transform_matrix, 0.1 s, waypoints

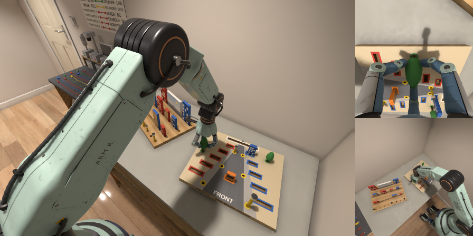R 542 -11 84, -1 1 -100, 92 -38 -2, 32, tips 0 -24 145, 21 12 145, -21 12 145. Base. Camera 99 -220 683, 57 47 -67, 62 -79 -3
matrix: 0.380 0.925 -0.014 0.542 0.925 -0.380 0.008 -0.011 0.002 -0.016 -1.000 0.084; gripper: 0.032; thumb: 0.000 -0.024 0.145; index: 0.021 0.012 0.145; middle: -0.021 0.012 0.145
base: 0.000 0.000 0.000

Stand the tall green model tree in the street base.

matrix: 0.379 0.925 -0.004 0.542 0.925 -0.379 -0.001 -0.011 -0.003 -0.003 -1.000 0.084; gripper: 0.039; thumb: 0.000 -0.029 0.146; index: 0.024 0.014 0.146; middle: -0.024 0.014 0.146
